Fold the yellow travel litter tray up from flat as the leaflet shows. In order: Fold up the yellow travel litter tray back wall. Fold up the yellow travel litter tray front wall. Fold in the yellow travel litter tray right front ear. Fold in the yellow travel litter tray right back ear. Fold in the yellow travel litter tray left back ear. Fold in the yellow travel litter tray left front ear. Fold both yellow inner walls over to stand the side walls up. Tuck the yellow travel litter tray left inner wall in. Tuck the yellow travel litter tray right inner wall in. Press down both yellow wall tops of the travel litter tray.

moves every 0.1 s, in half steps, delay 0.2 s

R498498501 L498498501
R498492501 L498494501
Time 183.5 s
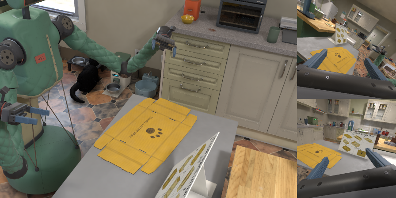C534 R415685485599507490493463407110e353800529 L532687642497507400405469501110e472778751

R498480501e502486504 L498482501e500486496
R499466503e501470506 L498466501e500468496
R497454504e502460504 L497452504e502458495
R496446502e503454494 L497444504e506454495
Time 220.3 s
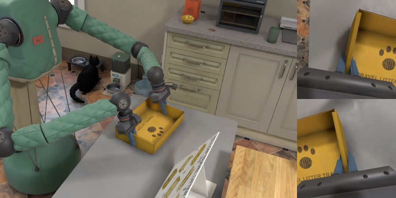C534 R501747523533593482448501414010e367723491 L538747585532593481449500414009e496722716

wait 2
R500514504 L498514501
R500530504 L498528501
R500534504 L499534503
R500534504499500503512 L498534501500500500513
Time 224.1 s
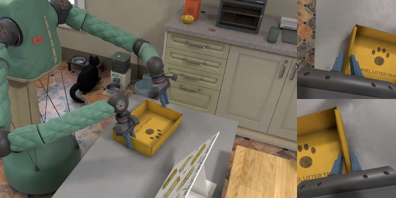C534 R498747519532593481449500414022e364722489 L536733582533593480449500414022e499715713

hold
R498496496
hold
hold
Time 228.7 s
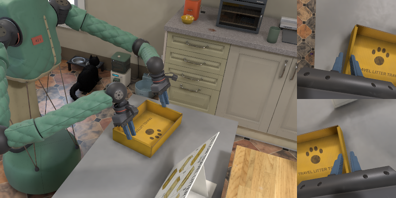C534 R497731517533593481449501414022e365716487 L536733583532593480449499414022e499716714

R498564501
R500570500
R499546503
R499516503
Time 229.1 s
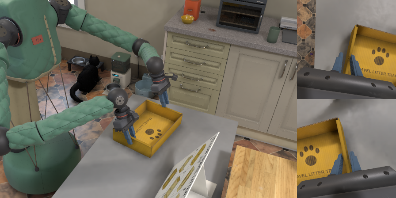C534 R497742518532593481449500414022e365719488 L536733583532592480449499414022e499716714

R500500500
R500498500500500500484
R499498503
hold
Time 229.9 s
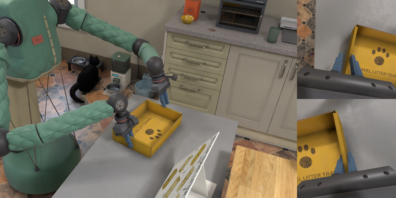C534 R497746518532593481449500414009e363722489 L536733583532592479449499414022e499716714

R495534496491500505500
R495546496
R495548496
hold
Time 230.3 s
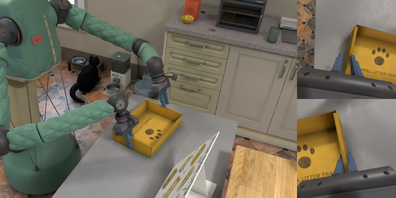C534 R497746518532592479449498414009e364721489 L536733583533592479449499414022e499716714

hold
hold
hold
hold
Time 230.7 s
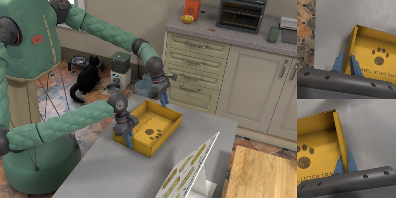C534 R497747518532592478449498414010e364722489 L536733583533592479449499414022e499716714

R497532499501500502512
R499522503504500500500
R499508503503500501500
R501488502501500502500
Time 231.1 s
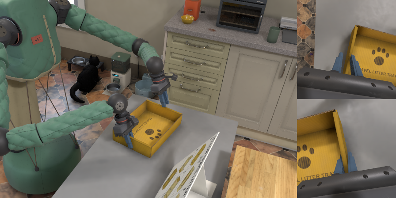C534 R497747518533592480449500414009e363722489 L536733583532592479449499414022e499716714

R501438502
R497414504
R496420502
R496442497
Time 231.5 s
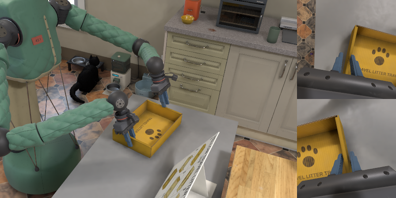C534 R498740518532593481449500414021e364721489 L536733583532593480449499414022e499716714

R494470489
R491498487
R494514492
R497522499
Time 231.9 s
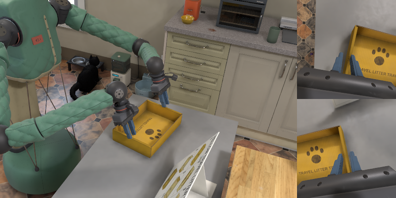C534 R497730516532593481449500414021e366716487 L536733583532592480449499414022e499716714

R499526503
R499528503
R498530501
hold
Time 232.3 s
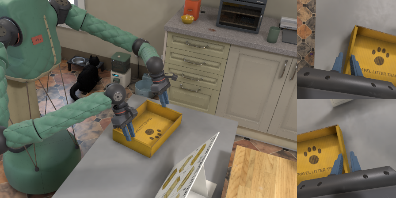C534 R496733516534592481449501414021e364717487 L536733583532592479449499414022e499716714

hold
hold
hold
hold
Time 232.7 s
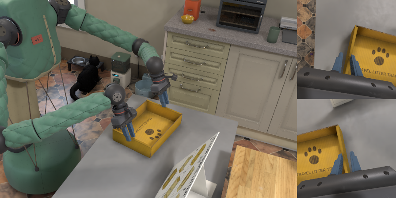C534 R496733516534592481449502414022e363717487 L536733583533592479449499414022e499716714

R497512499 L501514502
R496492497 L501494502e500502487
R493462495 L501464506
R489428492498500501540 L500430513501500497540
R474406493497500499540 L495404530498500496540
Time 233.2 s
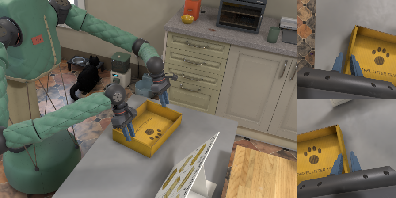C534 R496733516533593482449501414022e363717487 L537733583532593481449499414022e499716713

R461402491496500497540 L493402542498500496540
R459412486495500496540 L495412546498500496540
R462426484497500495528 L497430542498500496528
R468442487498500496500 L499442537498500496500
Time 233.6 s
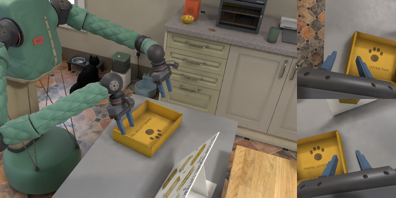C534 R491716513534592480449500414062e362709483 L537716588534592480449500414062e502708716

R477458491 L499458528498500496500
R486476496 L500476518
L499490507
hold
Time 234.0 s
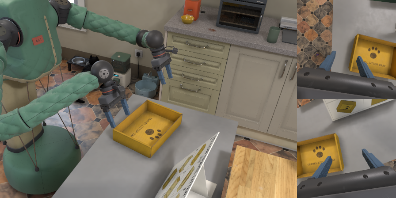C534 R485703509536591479449500414090e357704480 L536703595536591479449501414072e503703722

R499498503499500498500
hold
hold
hold
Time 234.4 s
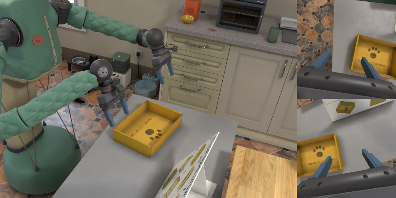C534 R484702509536591479449500414090e357703480 L536702596536591479449501414090e504702722

hold
hold
hold
hold
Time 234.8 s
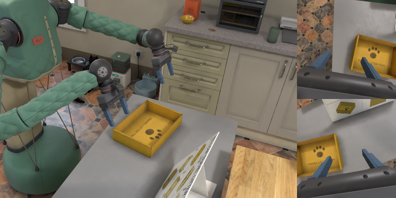C534 R484702509537591478449500414090e357703480 L536702596536591479449501414090e503702722

hold
hold
hold
hold
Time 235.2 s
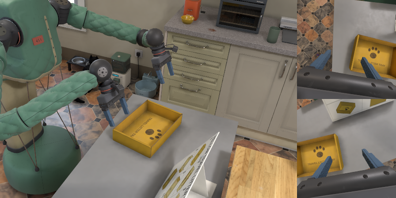C534 R484702509537591478449500414090e357703480 L536702596536591479449501414090e503703722

done
